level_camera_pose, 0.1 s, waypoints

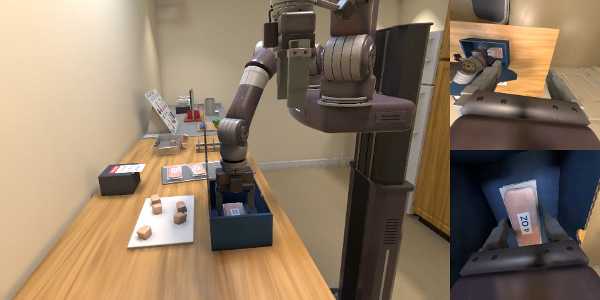R 13 387 684, 0 100 -1, 100 0 9, 72. L 109 56 483, 0 100 0, -3 0 -100, 94. Base. Camera 423, -1 29 96, 100 4 0
R503597421500600499600500509072 L527514371500600500497500400094 B500500500

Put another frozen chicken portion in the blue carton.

R503589421500600500600500509072
